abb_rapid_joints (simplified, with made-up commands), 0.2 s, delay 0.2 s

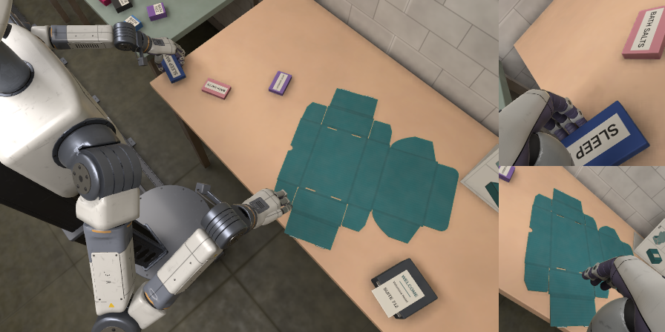R joints -44 29 51 144 57 -77 -1, 277 -408 1020, 0 0 -100, 100 0 0, 96, tips 15 -12 123, 21 106 124, 4 106 125, -13 107 122, -28 104 102. L joints -4 52 -28 110 27 -44 25, 435 282 824, 0 0 -100, -96 28 0, 54, tips 15 -10 124, 21 -79 125, 4 -79 125, -12 -79 121, -28 -76 109. Torso joints 811. Camera 140 -618 1933, 20 33 -92, 75 -66 -7
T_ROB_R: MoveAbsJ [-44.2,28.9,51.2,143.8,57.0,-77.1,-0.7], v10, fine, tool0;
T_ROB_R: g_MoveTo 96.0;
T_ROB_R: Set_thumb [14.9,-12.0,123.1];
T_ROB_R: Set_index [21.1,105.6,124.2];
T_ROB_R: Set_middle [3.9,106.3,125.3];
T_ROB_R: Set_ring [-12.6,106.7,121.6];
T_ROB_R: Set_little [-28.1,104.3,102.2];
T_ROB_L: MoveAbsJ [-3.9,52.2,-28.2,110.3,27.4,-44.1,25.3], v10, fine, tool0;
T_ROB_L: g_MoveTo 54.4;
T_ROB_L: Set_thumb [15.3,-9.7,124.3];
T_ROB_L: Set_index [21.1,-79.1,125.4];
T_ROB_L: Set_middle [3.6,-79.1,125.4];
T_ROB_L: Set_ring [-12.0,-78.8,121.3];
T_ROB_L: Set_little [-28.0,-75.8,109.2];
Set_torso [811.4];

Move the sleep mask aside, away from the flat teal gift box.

T_ROB_L: MoveAbsJ [11.5,61.7,-46.2,105.7,62.1,-33.9,-15.8], v400, fine, tool0;
T_ROB_L: g_MoveTo 39.4;
T_ROB_L: Set_thumb [14.5,-28.0,122.2];
T_ROB_L: Set_index [21.0,-69.4,124.3];
T_ROB_L: Set_middle [3.9,-73.2,124.3];
T_ROB_L: Set_ring [-12.1,-76.0,121.2];
T_ROB_L: Set_little [-27.9,-75.6,109.2];
